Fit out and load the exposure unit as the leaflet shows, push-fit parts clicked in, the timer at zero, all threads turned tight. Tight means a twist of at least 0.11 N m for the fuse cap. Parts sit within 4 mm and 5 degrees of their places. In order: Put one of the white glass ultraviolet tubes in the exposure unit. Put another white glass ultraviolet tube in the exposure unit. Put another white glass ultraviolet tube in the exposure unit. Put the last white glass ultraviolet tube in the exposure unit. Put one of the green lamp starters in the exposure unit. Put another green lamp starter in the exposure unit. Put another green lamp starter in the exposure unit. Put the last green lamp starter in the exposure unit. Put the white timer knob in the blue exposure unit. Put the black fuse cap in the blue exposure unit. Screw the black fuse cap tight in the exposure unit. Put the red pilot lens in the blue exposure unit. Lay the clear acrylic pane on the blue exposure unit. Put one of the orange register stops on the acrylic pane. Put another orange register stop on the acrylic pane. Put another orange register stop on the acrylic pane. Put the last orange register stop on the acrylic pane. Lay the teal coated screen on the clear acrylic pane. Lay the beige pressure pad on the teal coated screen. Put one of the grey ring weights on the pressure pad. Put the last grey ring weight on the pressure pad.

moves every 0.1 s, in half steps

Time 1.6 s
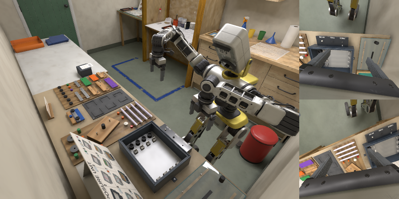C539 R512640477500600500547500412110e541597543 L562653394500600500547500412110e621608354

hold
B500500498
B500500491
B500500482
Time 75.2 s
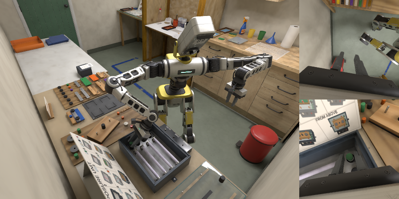C539 R474711402441574468452500588030e449640452 L628675454500600500448500586033e683625500

R504464506500498500500e496484508
R496448506500492500500e483478523
R478446505502484500505
R458450501500476500500
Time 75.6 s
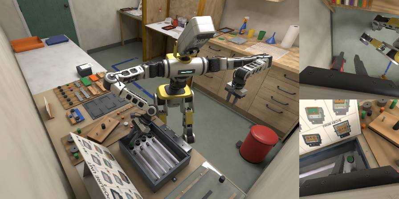C539 R474702403443574465448500586030e445637458 L628675454500600500448500585033e683625500

R442458496500470500500
R432462496500468502500
R430468496500466502500
R430474496500464500500
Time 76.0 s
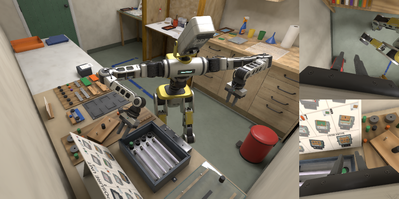C539 R459692403453574452428500570035e434642479 L628675454500600500448500586033e683625500

R428478496500466500500
R428484498500466500500e488546591
R430494500500464502500e497548580
R428502500500464502500e502540570
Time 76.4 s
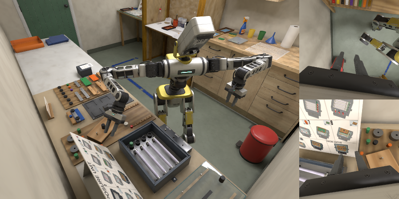C539 R443689402468575442412500548035e431651500 L628675454500600500448500585033e683625500

R428508502500466500500
R428512506500466500500
R426520505500466500500
R424526505498466502500
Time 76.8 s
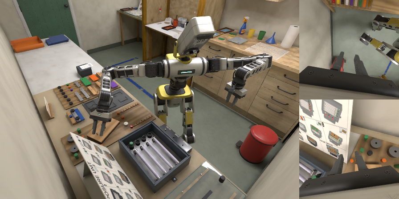C539 R429691403482575436404500527035e432656510 L628675454500600500448500585033e683625500

R430532502498466502500e503510510
R438542498500470500500e500508492
R456544493500480500500
R479538491500490502500
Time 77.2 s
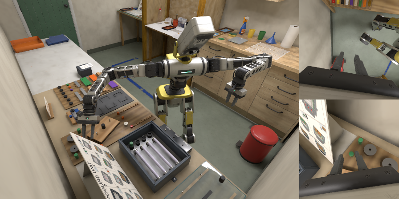C539 R414700403498574433400501504035e432657510 L628675454500600500448500586033e683625500

R495524492
R500512496
hold
hold
